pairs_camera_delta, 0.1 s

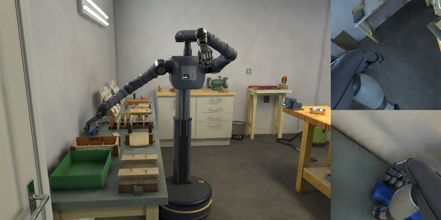R -559 175 1903, 0 97 22, -100 1 -2, 57, tips 15 11 124, 21 83 125, 4 83 125, -12 84 122, -28 85 109. L 226 -271 1520, 0 97 22, -14 -22 97, 96, tips 15 12 123, 21 -106 124, 4 -106 125, -13 -107 122, -28 -104 102. Base. Camera 568, 0 -97 -22

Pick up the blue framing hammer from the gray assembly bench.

R: position x=+0 y=+0 z=+0 grip=-8 thumb thumb_x=+0 thumb_y=+5 thumb_z=+0 index index_x=+0 index_y=-4 index_z=+0 middle middle_x=+0 middle_y=-4 middle_z=+0 ring ring_x=+0 ring_y=-4 ring_z=+0 little little_x=+0 little_y=-5 little_z=+0 | L: position x=+0 y=+0 z=+0 | base forward=+0 left=+0 turn_left=+0.0
